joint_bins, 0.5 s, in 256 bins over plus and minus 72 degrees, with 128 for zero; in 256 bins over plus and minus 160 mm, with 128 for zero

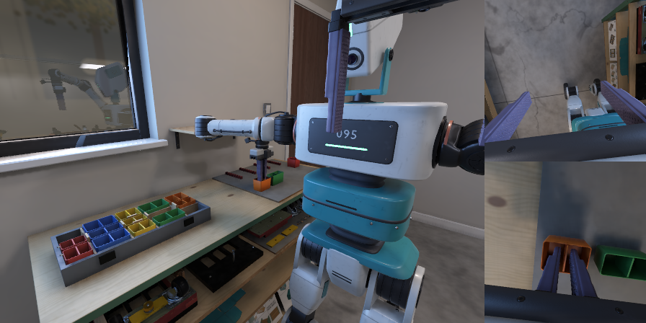R joints 91 60 96 131 -86 -84 -102, -111 -484 58, 0 -1 -100, -100 -1 0, 17. L joints 153 22 -124 79 -35 101 -136, 414 150 413, 0 0 -100, 0 -100 0, 128. Torso joints 382. Base. Camera 710 204 443, -68 -68 -26, -71 71 -2

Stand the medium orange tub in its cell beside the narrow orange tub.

128 129 129 127 128 129 128 0 128 128 128 128 128 128 128 255 128 128 128 128
